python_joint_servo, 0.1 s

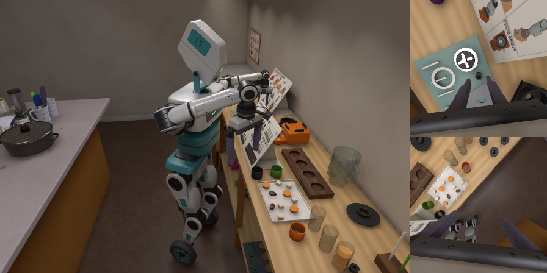R joints 145 52 -121 84 -60 109 -127, 430 -360 362, 0 0 -100, -42 -91 0, 128. L joints 124 109 -111 79 -102 100 -103, 237 699 89, 0 0 -100, 96 27 0, 46. Torso joints 390. Base. Camera 667 -1151 932, -39 76 -51, 90 44 -2
right.servo_j([2.537, 0.914, -2.104, 1.474, -1.051, 1.897, -2.219])
right.gripper.move(0.128)
left.servo_j([2.164, 1.896, -1.934, 1.382, -1.786, 1.740, -1.799])
left.gripper.move(0.046)
torso.move(0.390)
base.move(0.000, 0.000, 0.000)

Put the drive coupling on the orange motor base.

left.servo_j([2.142, 1.914, -1.995, 1.401, -1.772, 1.651, -1.782])
